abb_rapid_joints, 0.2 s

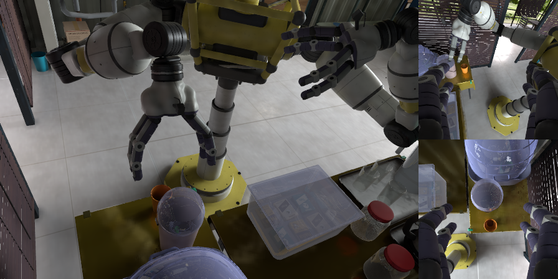R joints 80 27 -57 102 -110 100 -55, 771 -112 315, 36 21 -91, 51 -86 0, 191, tips 30 -108 234, 29 108 234, -29 107 235, -29 -108 234. L joints 58 50 -8 131 -62 84 -81, 442 202 538, 13 -86 -49, -96 -23 15, 202, tips 29 117 235, 29 -117 234, -29 -117 234, -29 117 235. Torso joints 551. Camera 1330 -9 932, -74 -2 -67, -15 98 15
T_ROB_R: MoveAbsJ [79.9,27.0,-56.7,102.1,-109.8,100.4,-55.1], vmax, fine, tool0;
T_ROB_R: g_MoveTo 190.7;
T_ROB_R: Set_thumb [29.5,-108.3,234.5];
T_ROB_R: Set_index [29.5,108.0,234.5];
T_ROB_R: Set_middle [-29.5,107.3,234.5];
T_ROB_R: Set_ring [-29.5,-107.9,234.5];
T_ROB_L: MoveAbsJ [58.2,49.7,-7.7,131.4,-62.1,83.9,-80.6], vmax, fine, tool0;
T_ROB_L: g_MoveTo 201.7;
T_ROB_L: Set_thumb [29.5,116.8,234.6];
T_ROB_L: Set_index [29.5,-116.9,234.5];
T_ROB_L: Set_middle [-29.5,-116.9,234.5];
T_ROB_L: Set_ring [-29.5,116.8,234.5];
Set_torso [551.4];

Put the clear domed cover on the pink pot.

Stop;
